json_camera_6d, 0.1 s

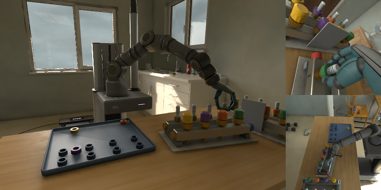R 340 53 708, 0 98 21, 94 7 -35, 25, tips 13 20 104, 21 58 105, 5 58 105. Base. Camera 307, 0 -98 -21
{"arm": {"position": [0.340, 0.053, 0.708], "rotation": [0.355, -0.196, 0.914, 0.935, 0.073, -0.347], "gripper": 0.025, "thumb": [0.013, 0.020, 0.104], "index": [0.021, 0.058, 0.105], "middle": [0.005, 0.058, 0.105]}, "base": [0.000, 0.000, 0.000]}

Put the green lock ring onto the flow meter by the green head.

{"arm": {"position": [0.340, 0.064, 0.710], "rotation": [0.355, -0.196, 0.914, 0.935, 0.072, -0.348], "gripper": 0.010, "thumb": [0.014, 0.034, 0.101], "index": [0.020, 0.051, 0.103], "middle": [0.005, 0.051, 0.103]}, "base": [0.000, 0.000, 0.000]}
